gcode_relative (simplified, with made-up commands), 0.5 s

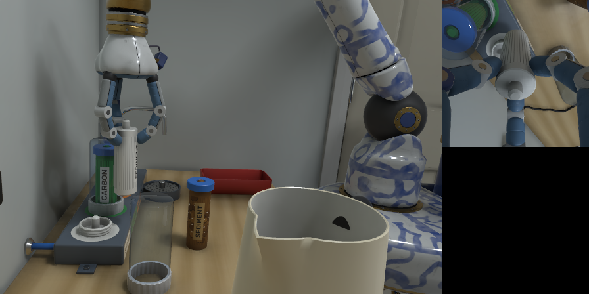R 562 68 188, 0 -1 -100, -46 89 -1, 28, tips 0 -22 146, 20 11 146, -19 11 146. Camera 513 642 307, -17 -96 -22, -98 16 8

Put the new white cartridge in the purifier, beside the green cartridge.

G91 G1 X35.3 Y20.3 Z-12.0 A0.0 B0.0 C0.0 S13.9
M100 (index) 0.9 0.1 0.5
M100 (middle) -1.4 0.5 1.4
